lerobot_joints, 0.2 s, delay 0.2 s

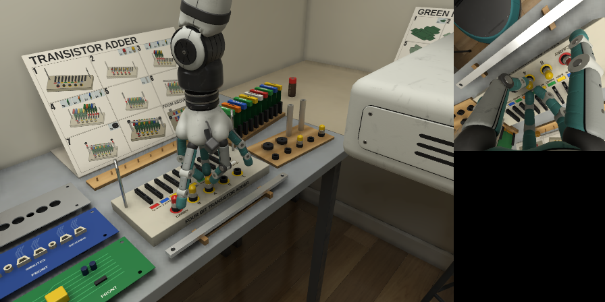R joints -19 42 119 1 19 15, 470 143 64, 0 0 -100, 100 6 0, 17, tips 0 -15 146, 97 -32 142, 10 14 146, -10 14 147, -90 -29 145. Torso joints 783. Base. Camera 29 490 441, 64 -58 -50, -69 -72 -4
{"j1.pos": -19.0, "j2.pos": 41.8, "j3.pos": 119.4, "j4.pos": 0.7, "j5.pos": 18.6, "j6.pos": 15.0, "grip.pos": 11, "thumb_x.pos": 0.0, "thumb_y.pos": -15.0, "thumb_z.pos": 146.2, "index_x.pos": 96.6, "index_y.pos": -31.6, "index_z.pos": 141.7, "middle_x.pos": 9.7, "middle_y.pos": 13.7, "middle_z.pos": 146.1, "ring_x.pos": -9.8, "ring_y.pos": 14.2, "ring_z.pos": 147.0, "little_x.pos": -89.8, "little_y.pos": -29.2, "little_z.pos": 145.0, "t1.pos": 782.5, "forward.pos": 0.0, "left.pos": 0.0, "turn_left.pos": 0.0}

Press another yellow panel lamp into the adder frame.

{"j1.pos": -16.5, "j2.pos": 34.9, "j3.pos": 122.5, "j4.pos": 0.6, "j5.pos": 22.4, "j6.pos": 13.8, "grip.pos": 18, "thumb_x.pos": 0.0, "thumb_y.pos": -22.6, "thumb_z.pos": 146.2, "index_x.pos": 110.3, "index_y.pos": -36.1, "index_z.pos": 132.0, "middle_x.pos": 13.8, "middle_y.pos": 18.4, "middle_z.pos": 146.1, "ring_x.pos": -13.5, "ring_y.pos": 18.0, "ring_z.pos": 146.7, "little_x.pos": -107.3, "little_y.pos": -34.7, "little_z.pos": 134.1, "t1.pos": 782.5, "forward.pos": -0.1, "left.pos": 0.0, "turn_left.pos": 0.0}
